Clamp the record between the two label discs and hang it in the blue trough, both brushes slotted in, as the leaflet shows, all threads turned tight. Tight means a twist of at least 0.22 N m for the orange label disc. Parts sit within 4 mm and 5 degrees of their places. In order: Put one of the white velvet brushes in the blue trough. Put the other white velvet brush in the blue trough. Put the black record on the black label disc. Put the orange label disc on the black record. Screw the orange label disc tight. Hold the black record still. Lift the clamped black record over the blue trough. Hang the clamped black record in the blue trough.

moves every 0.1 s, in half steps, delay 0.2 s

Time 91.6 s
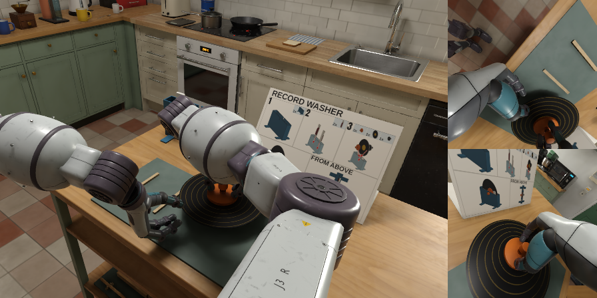C534 R508653429499600501599501485047t521524653i530591654m506592654e536589334 L477655404570542558533409527026t521465653i530419654m506418654e345587401

L501502502
hold
hold
R500500500500490500500
R500492500500474500500
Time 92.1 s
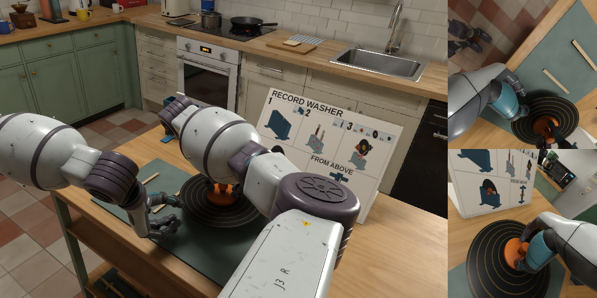C534 R508653429500600501599501485047t521524653i530591654m506592654e536589334 L477655404570542558533409527026t521465653i530419654m506418654e345587401

R500490500500442500500 L501500502
R502492499500412500500t500499500e581466456
R501498496501396502500e594464444
R501498496501394502500
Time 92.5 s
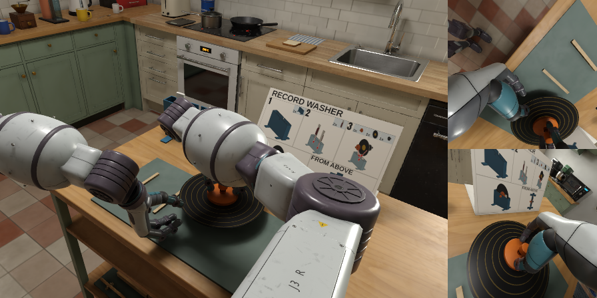C534 R508652430500600500597500523048t521524653i530592654m506593655e546585328 L477655404570542558533409527026t521465653i530419654m506418654e345587401

R499500498501394504500e586476431
R500500500501396504500
R502500499501398504500e569482436
R501504498501402504500
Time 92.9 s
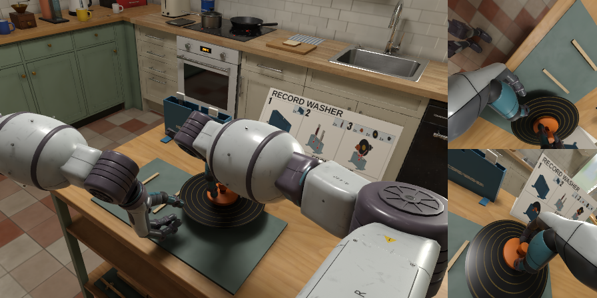C534 R508651429501600499555500584049t521523653i530592654m506593655e563579316 L477655404570542558533409527026t521465653i530419654m506418654e345587400

R502500499502412506500e541470461
R501496502502426506500
R501496502502432506500e516478483
R498502501501436504500
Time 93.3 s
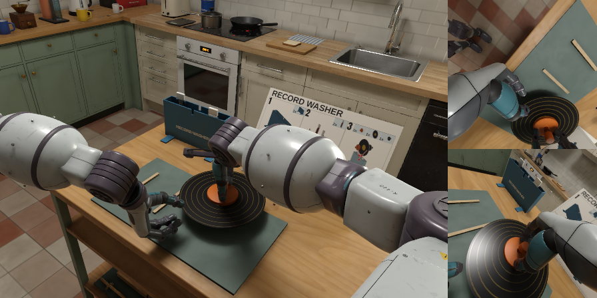C534 R508651429501600500495500600049t521523653i530592654m506593655e571573308 L477655404570542558533409527026t521465653i530419654m506418654e345587401

R503498503501440504500
R502500501501442504500
R502500501499442504500
R501498502499438502500e481558512
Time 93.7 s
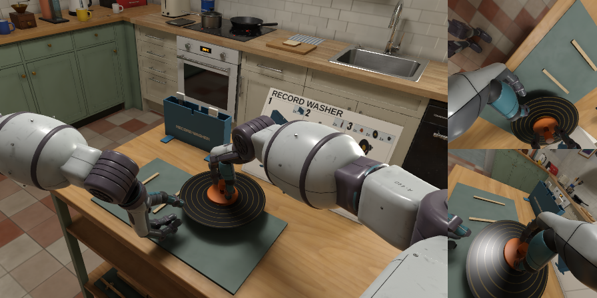C534 R508652429501600500452500588049t521523653i530592654m506593655e572575307 L477655404570542558533409527026t521465653i530419654m506418654e345587401

R499498502501436502500e470570519
R498502501501434502500
R499500502498426501500
R499500502498418501500
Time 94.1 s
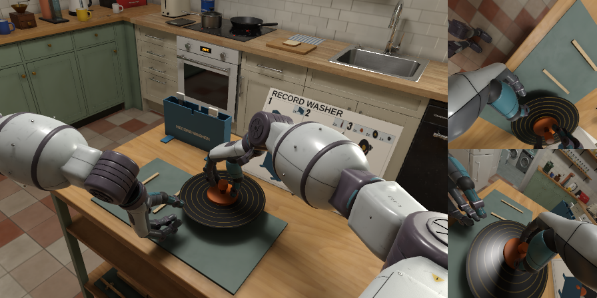C534 R508652429500600501419499558049t521523653i530592654m506593655e567587310 L477655404570542558533409527026t521465653i530419654m506418654e345587401

R497502503498410501500e414502577
R499502502498402499500
R499500502498398499500
R496502501498400499500
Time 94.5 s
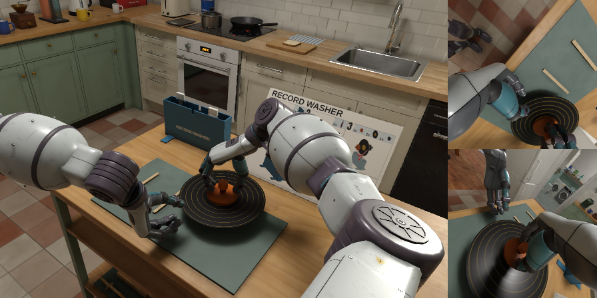C534 R509652429499600502400499499049t521523653i530592654m506593655e551589324 L477655404570542558533409527026t521465653i530419654m506418654e345587401

R496506501497426497500e377472571
R496510499497498497500
R499516498496566495500
R507514494498600499500
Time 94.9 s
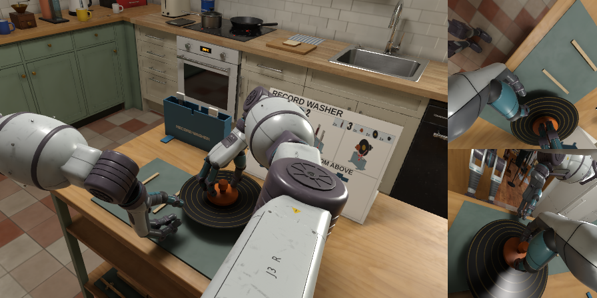C534 R507653430499600501410499456049t521523653i530592654m506593655e533585336 L477655405570542558532409527026t521465653i530419654m506418654e345587401

R508512493498604501500i500501501
R505512496499600502500e608524406
R502512499501592502500t502500500i500501500e591506418
R499512498501584502500e574494431
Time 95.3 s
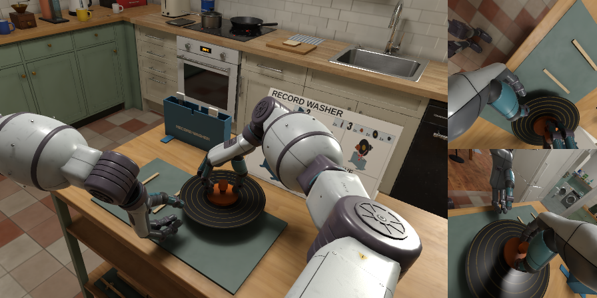C534 R508653429500600500403501525050t520523653i530593655m506594655e556591319 L477655403570542558533409527026t521465653i530419654m506418654e345587400

R501512498501576502500
R501512498501570502500
R499512498501566502500
R499512498500566500500m499500500e524488476
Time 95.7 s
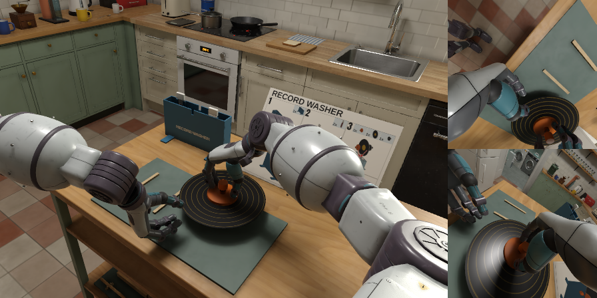C534 R508653430500600500431500572050t521522653i530593654m506593654e568588308 L477655404570542558533409527026t521465653i530419654m506418654e345587401

R498512499500564500500e515492485
R499512498500564500500
R499512498498568501500
R500512500500572500500
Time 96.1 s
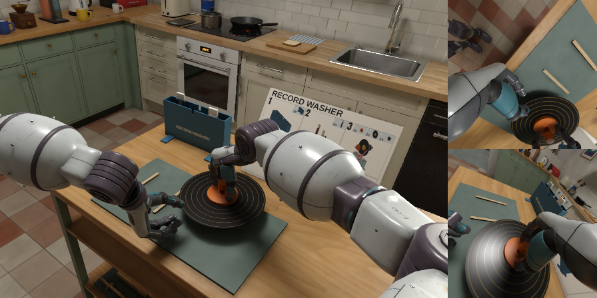C534 R508653429500600500470500595050t521522653i529594654m505593654e572585305 L477655404570542558533409527026t521465653i530419654m506418654e345587401

R498512501499574498500m500499500
R498512501498584499500i501500501e469518530
R498512501498596499500m501499501e453518545
R498512501499604496500e438522558
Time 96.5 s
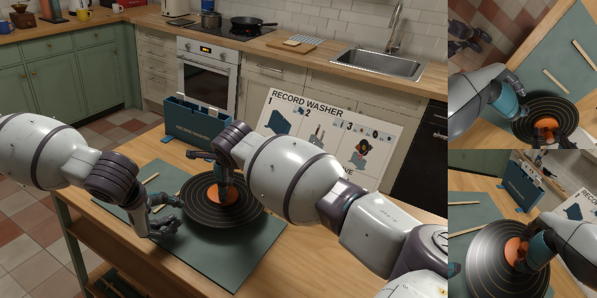C534 R508653429498600500522500597050t521523653i530594654m505593654e569587308 L477655404570542558533409527026t521465653i530419654m506418654e345587401

R499512502497608497500i500499500e422526568
R497512503497610497500e408530572
R497512503497610497500i499500500m500501500e398530573
R497512503497610497500e393522570
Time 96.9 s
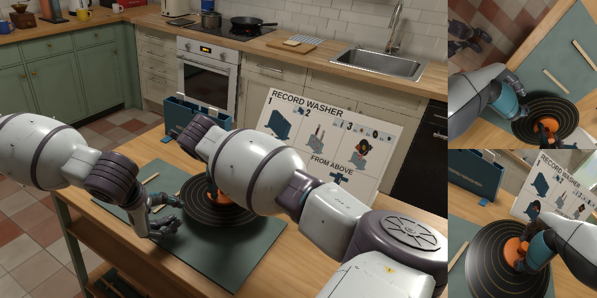C534 R509653429498600501583501556050t521522653i531593655m506592655e555592320 L477655404570542558533409527026t521465653i530419654m506418654e345587401

R499512502495610497500t502501500e398486571
R498512501497580497500e426468555
R498510501497538497500t502501501
hold
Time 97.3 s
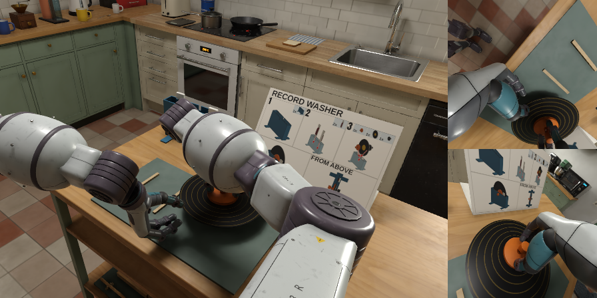C534 R508653429499600501599501489050t521523653i530593655m506593654e537591332 L477655404570542558533409527026t521465653i530419654m506418654e345587401

hold
R502502501500488500500t501501500
R501492502500472500500i500501500
R502490501500442500500e555474474
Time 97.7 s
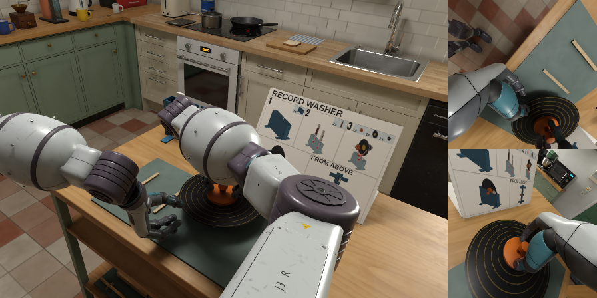C534 R508653429499600501599501488050t523523654i530593655m506593655e537590333 L477655404570542558533409527026t521465653i530419654m506418654e345587401

R502492499500414500500t499500500e579464456
R503498497500398500500e592464444
R501500496501394502500
R501500498501394504500e588478431
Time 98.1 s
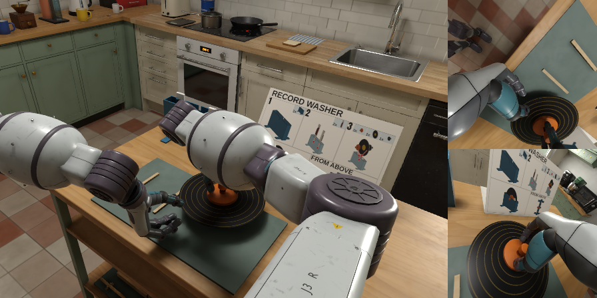C534 R508652430501600500591500541050t522523654i530594655m506593655e551583326 L477655404570542558533409527026t521465653i530419654m506418654e345587401

R500500500501396504500
R500500500501398504500e567482437
R499502498502402506500e555482447
R502498499504414505500e541468461
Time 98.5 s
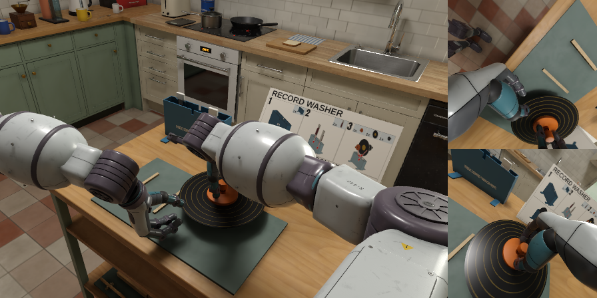C534 R508652429501600499539501592050t522523654i530594655m506593655e566579313 L477655404570542558533409527026t521465653i530419654m506418654e345587401

R502498501504426505500
R501500502501432504500
R501502502499436504500
R503498503501440504500e503504497
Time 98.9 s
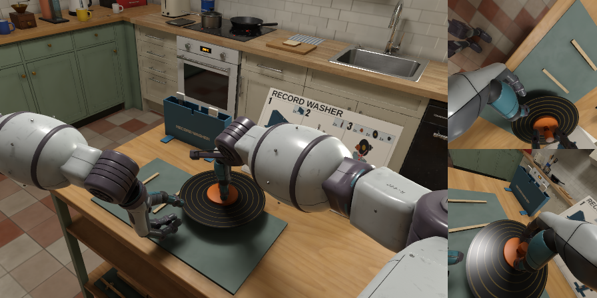C534 R508652429501600500483500599050t522523654i530594655m506593655e572574307 L477655404570542558533409527026t521465653i530419654m506418654e345587400

R503498503501442504500
R501500502501442504500
R501500502499438502500e481536514
R500502500499436502500
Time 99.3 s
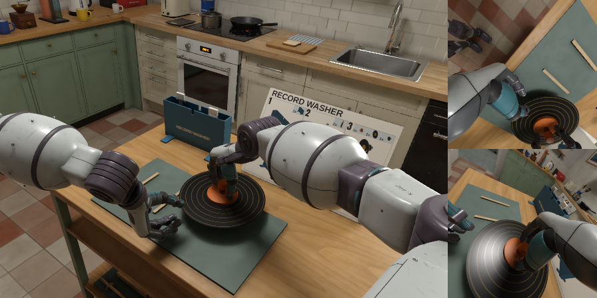C534 R508652429500600501444499583050t522523654i530594655m506593655e571577307 L477655404570542558533409527026t521465653i530419654m506418654e345587401

R499498502499434502500e464532533
R498504501498428501500
R499500504500418500500
R499500502498410501500e412510576
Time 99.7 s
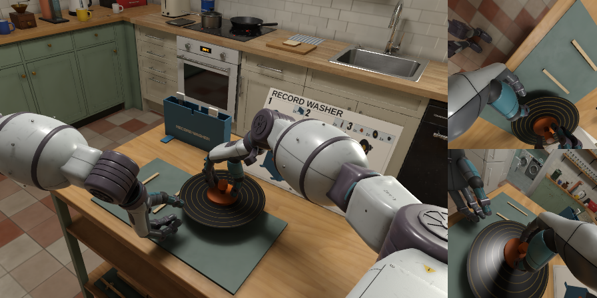C534 R508652429500600501412499547050t522523654i530594655m506593655e565584313 L477655404570542558533409527026t521465653i530419654m506418654e345587401

R499500502498402499500
R499500502498398499500
R496508501497400497500
R496508501497426497500
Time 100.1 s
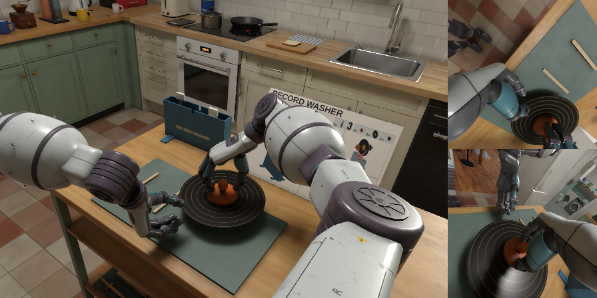C534 R509652429498600502402499481050t522523654i530594655m506593655e544585329 L477655404570542558533409527026t521465653i530419654m506418654e345587401

R496510499497498497500e486494508
R501516496497566497500e588520445
R508512493497602497500e635534411
R507512494498608501500i500499500e630532402
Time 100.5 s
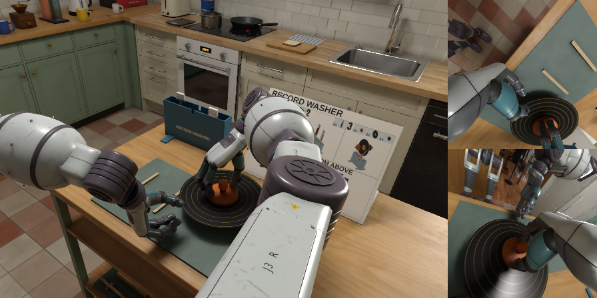C534 R507653430500600501404500471050t521523654i530594655m506593655e539585333 L476655404570542558532409527026t521465653i530419654m506418654e345587400

R503512497499602502500t501499499e615518406
R502512499501594502500t502499499m500499500e593502419
R499512498501584502500e571488436
R501512498501572502500i500498500e553464453
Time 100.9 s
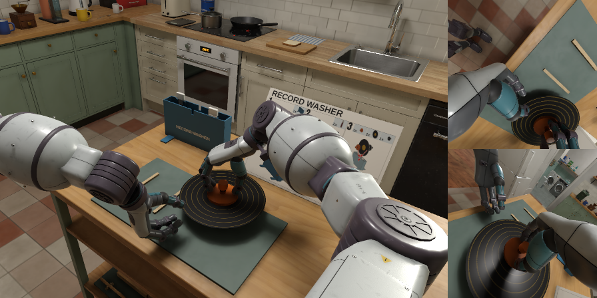C534 R508653430501600500409501541051t521523653i530594655m506593654e561587316 L477655404570542558533409527026t521465653i530419654m506418654e345587401

R501512498501566502500e540438472
R503512497501562502500e530428483
R501512498500560500500t502501501e520436490
R501512498500558500500e510462493
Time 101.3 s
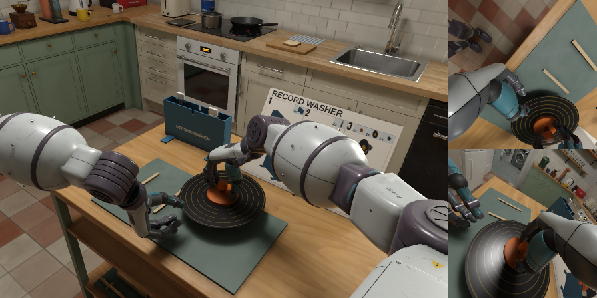C534 R508653430499600500439499579051t521522653i530594655m506593654e570576309 L477655404570542558533409527026t521465653i530419654m506418654e345587401

R499512498499556498500i500498500e503476497
R501514498498558499500e499484502
R499514498498562499500t502501500i500497499e494494508
R499514498499566498500e489506512
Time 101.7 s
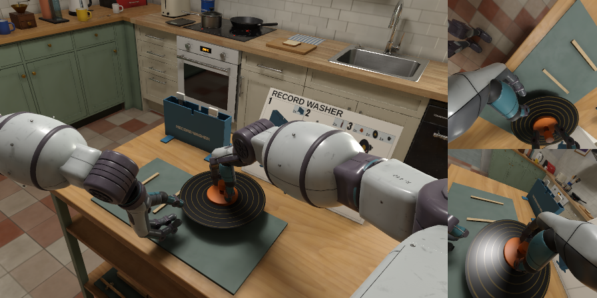C534 R508653429499600500475500597050t521523653i530594655m506593654e571569309 L477655404570542558533409527026t521465653i530419654m506418654e345587401

R499512498499568498500e482514518
R498512501498580499500m500500501e470518532
R498512501498594499500m500500501e453522547
R498512501499606498500e438524560
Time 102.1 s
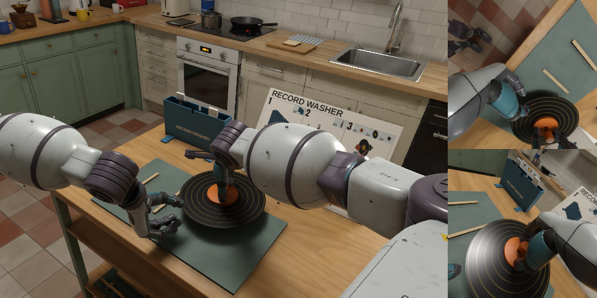C534 R508653429499600500524500597049t522523653i530592654m506593654e568570312 L477655404570542558533409527026t521465653i530419654m506418654e345587400

R499512502499610496500t500500501i500500501e424526568
R499512502497610497500e412530571
R499512502497610497500t500501500i500502501e405534569
R499512502497610497500m500502501e400540564
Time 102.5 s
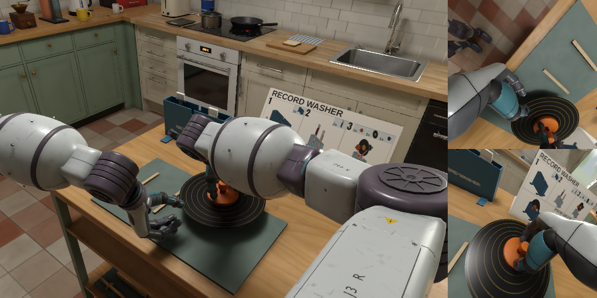C534 R508653429498600501584501554048t522523654i530591654m506592654e555575324 L477655404570542558533409527026t521465653i530419654m506418654e345587401

R499512502497608497500i500503500e396542559
R499512502497576497500i500503500
R499512502497534497500i500503500
hold
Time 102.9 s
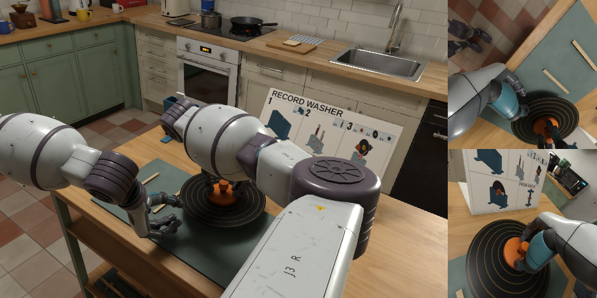C534 R508653429498600501599502488049t521523653i530592654m506593655e538581334 L477655404570542558533409527026t521465653i530419654m506418654e345587401

Rt501500500
Ri500503501
R502508501499498498500
R502498501500488500500t500499500
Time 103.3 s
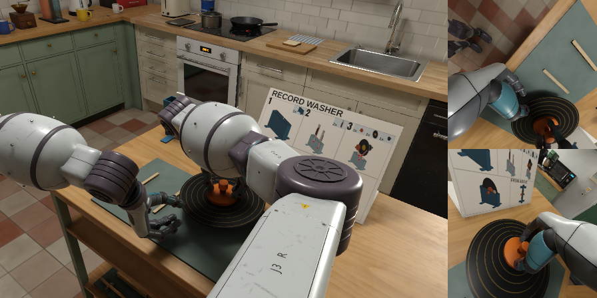C534 R508653429499600500599501486049t521523653i530592654m506593655e536582335 L477655404570542558533409527026t521465653i530419654m506418654e345587400

R502492501500468500500t500499500
R504490501502436499500e560470470
R502492499502410499500i500499499m500499499e580460454
R501498496502398501500i500498499e590464443
